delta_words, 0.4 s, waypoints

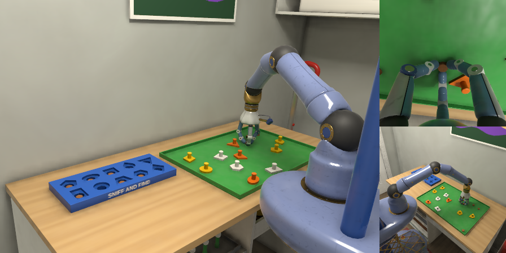R 287 533 1390, 0 100 0, -90 0 -44, 18, tips 0 -17 146, 15 9 146, -14 8 146. Base. Camera 553, 2 32 95, 100 -5 0

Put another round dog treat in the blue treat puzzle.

R left 6 up 24 near 3 tipaway 0 close 15t500503499i496497498m504498498 B500500500
